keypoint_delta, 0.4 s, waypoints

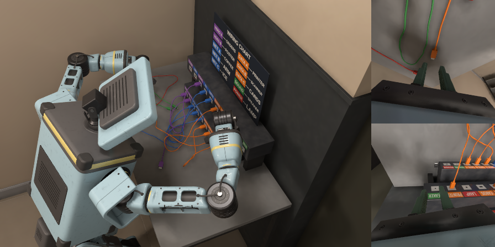R 208 1154 948, 27 94 22, -60 -1 80, 30. L -260 1311 1479, -26 94 22, -65 0 -76, 30. Base. Camera 1388, 1 74 68, 100 -1 0

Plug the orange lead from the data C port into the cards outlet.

R500500500 L501563500500500500499500501 B500500500
